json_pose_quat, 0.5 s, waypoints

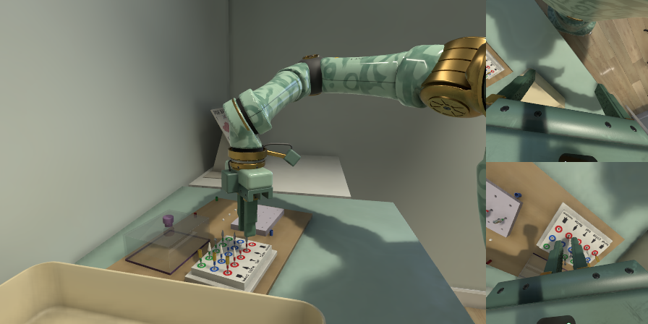R 399 -403 83, 1 -1 -100, 0 100 -1, 17. L 285 1 319, 0 0 -100, 0 100 0, 110. Base. Camera 611 65 335, -39 -89 -24, -92 40 0
{"right": {"position": [0.399, -0.403, 0.083], "rotation": [0.003, 0.001, 1.000, -0.003], "gripper": 0.017}, "left": {"position": [0.285, 0.001, 0.319], "rotation": [0.002, 0.000, -1.000, 0.000], "gripper": 0.110}, "base": [0.000, 0.000, 0.000]}

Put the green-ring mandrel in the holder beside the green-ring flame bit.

{"right": {"position": [0.344, -0.510, 0.087], "rotation": [0.002, 0.001, 1.000, -0.002]}}
